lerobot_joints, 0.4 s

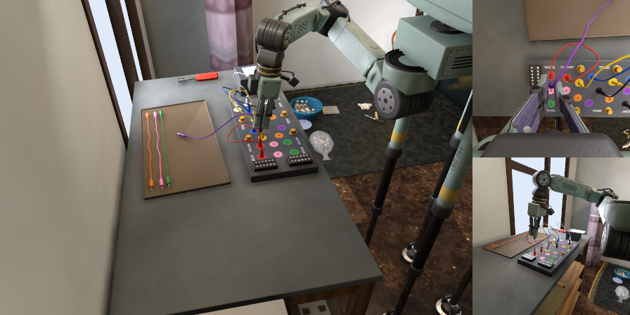R joints 79 106 -67 126 110 -93 52, 600 -68 154, 15 0 -99, 0 -100 0, 10. Torso joints 578. Base. Camera 782 781 728, -10 -77 -63, -98 17 -5
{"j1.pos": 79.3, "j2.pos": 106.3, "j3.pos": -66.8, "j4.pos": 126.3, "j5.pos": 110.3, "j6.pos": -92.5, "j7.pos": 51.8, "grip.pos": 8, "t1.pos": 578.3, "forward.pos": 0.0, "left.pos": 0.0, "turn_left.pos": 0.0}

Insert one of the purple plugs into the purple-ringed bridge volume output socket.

{"j1.pos": 100.2, "j2.pos": 99.9, "j3.pos": -58.7, "j4.pos": 130.0, "j5.pos": 113.2, "j6.pos": -98.5, "j7.pos": 35.7, "grip.pos": 5, "t1.pos": 578.1, "forward.pos": 0.0, "left.pos": 0.0, "turn_left.pos": 0.0}
